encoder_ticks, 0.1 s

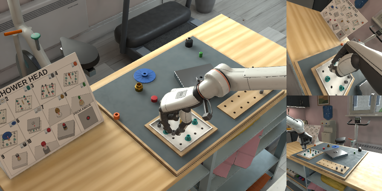R joints -22 -8 122 0 34 -24, 517 224 925, 0 -1 -100, 86 50 0, 1, tips 22 50 176, 23 81 178, 9 64 89, -15 60 80, -31 59 72. Torso joints 373. Base. Camera -118 938 2008, 54 -48 -69, -67 -74 0
1799,1953,3441,2050,2437,1778,1,22,50,176,23,81,178,9,64,89,-15,60,80,-31,59,72,373,0,0,2048

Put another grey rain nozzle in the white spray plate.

1800,1955,3444,2054,2432,1777,0,22,60,173,24,70,175,9,64,88,-15,60,80,-31,59,72,373,0,0,2048
